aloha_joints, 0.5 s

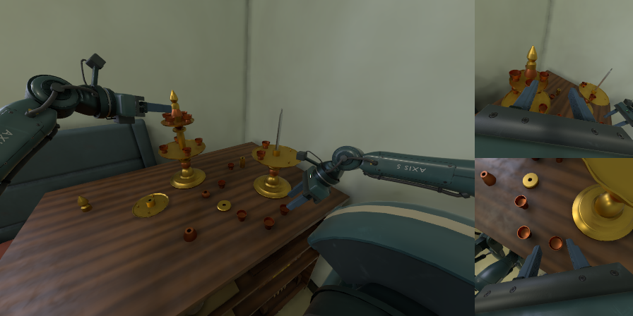R joints 75 123 -85 126 -68 51 -38, 292 -443 70, 46 29 -84, 54 -84 0, 49. L joints 88 -3 -50 53 -88 49 -26, 616 -181 348, 31 -92 -24, -95 -32 2, 60. Torso joints 265. Base. Head -39 29. Camera 100 -57 440, 68 -55 -48, -63 -78 0
[1.529, -0.057, -0.873, 0.925, -1.531, 0.853, -0.461, 0.54, 1.306, 2.153, -1.483, 2.205, -1.187, 0.898, -0.661, 0.44, 0.265, 0.000, 0.000, 0.000, -0.681, 0.499]

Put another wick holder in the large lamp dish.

[1.528, -0.057, -0.873, 0.927, -1.532, 0.853, -0.460, 0.54, 1.265, 2.080, -1.557, 2.187, -1.255, 0.785, -0.634, 0.44, 0.265, 0.000, 0.000, 0.000, -0.684, 0.499]
